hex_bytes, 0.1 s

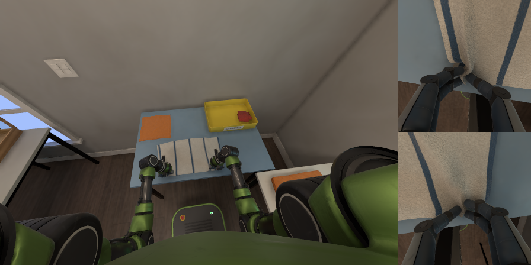R 124 898 310, 11 99 1, 98 -11 14, 3, tips 0 -14 143, 12 7 145, -12 5 146. L -221 898 264, -12 99 -1, 98 12 14, 2, tips 0 10 145, 12 -9 146, -12 -9 146. Base. Head -8 56. Camera 1698, 0 83 56, 100 0 0

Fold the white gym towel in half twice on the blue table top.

7FE83280280080080098D8007C77FA8008267FE80083F7FF8017D28038008008009578008497FA8007BD7FD8007C87FC800800800800800
